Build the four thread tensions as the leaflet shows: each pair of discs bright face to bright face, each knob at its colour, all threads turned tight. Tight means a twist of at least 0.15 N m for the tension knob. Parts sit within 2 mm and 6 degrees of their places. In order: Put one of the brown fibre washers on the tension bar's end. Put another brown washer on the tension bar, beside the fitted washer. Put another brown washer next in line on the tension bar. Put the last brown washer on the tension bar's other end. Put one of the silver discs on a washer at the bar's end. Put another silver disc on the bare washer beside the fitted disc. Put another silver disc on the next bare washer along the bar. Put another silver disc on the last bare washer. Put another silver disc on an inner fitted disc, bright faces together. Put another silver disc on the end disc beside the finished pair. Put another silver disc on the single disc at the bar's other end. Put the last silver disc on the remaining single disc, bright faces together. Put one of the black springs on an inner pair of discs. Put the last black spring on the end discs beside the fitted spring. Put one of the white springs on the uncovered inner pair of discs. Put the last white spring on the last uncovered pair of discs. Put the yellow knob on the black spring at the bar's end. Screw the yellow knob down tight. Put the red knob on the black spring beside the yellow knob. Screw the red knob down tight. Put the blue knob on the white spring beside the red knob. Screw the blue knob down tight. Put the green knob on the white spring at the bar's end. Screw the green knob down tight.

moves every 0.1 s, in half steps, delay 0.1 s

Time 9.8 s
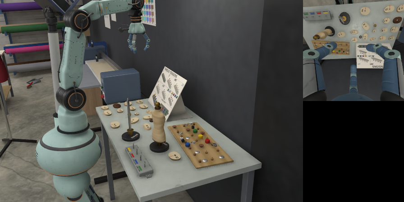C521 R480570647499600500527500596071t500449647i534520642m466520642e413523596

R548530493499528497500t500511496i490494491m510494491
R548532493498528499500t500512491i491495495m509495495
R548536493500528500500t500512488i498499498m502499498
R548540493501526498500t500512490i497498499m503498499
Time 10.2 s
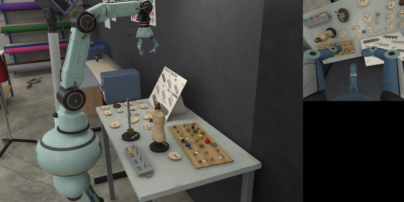C521 R491577646499600500547500588045t500464638i524514633m476514633e420525599

R547544494501526498500t500509494
R545548493500528500500t500507498
R545548493498526499500t500497503i497498498m503498498
R542548494499524497500t500500501i490495495m510495495
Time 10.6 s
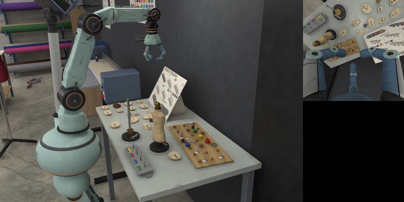C521 R502588645500600500565501576036t500471635i521512632m479512632e427528601

R540550495501522498500t500499499i500500501m500500501
R537552496500522500500t500505498i502502502m498502502
R535554495500520500500
R533556494501520498500
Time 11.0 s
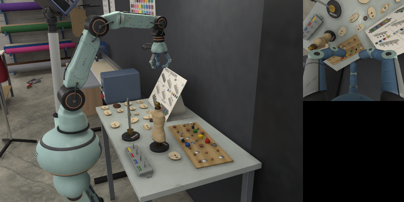C521 R510600644499600500577500564033t500475633i521512633m479512633e434531603

R532558495501520498500
R530560496498518499500i501500500m499500500
R530562496498516499500
R528564495501516498500
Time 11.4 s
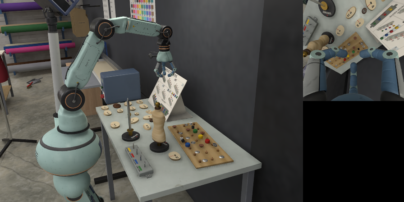C521 R516612643500600499584501554034t500475633i522513633m478513633e440535605

R525564496501514498500
R523566497500514500500
R523568497500514500500
R520570497501512498500
